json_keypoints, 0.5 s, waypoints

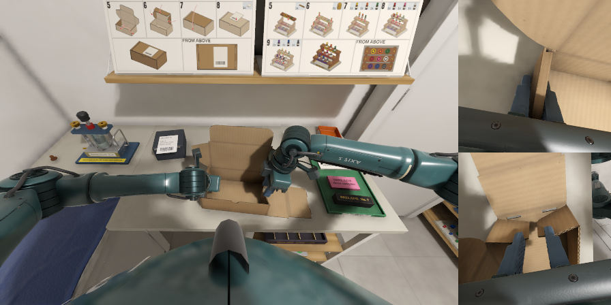R 408 -122 71, 2 16 -99, -100 10 -1, 29. L 460 78 29, 56 -4 -83, -11 -99 -2, 13. Base. Head 0 46. Camera 108 0 545, 70 0 -72, 0 -100 0
{"right": {"points": [405.2, -140.9, 189.2, 432.2, -124.0, 71.0, 383.9, -119.4, 70.6]}, "left": {"points": [393.0, 83.5, 128.5, 458.6, 61.8, 29.0, 462.4, 94.5, 29.7]}, "base": [0.0, 0.0, 0.000], "head": [-0.001, 0.801]}

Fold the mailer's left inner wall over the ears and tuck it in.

{"right": {"points": [404.3, -141.0, 174.1, 431.7, -126.4, 55.6, 383.0, -121.5, 55.1]}, "left": {"points": [394.6, 88.0, 112.1, 461.3, 64.3, 13.9, 465.2, 96.8, 14.1]}, "head": [-0.002, 0.801]}
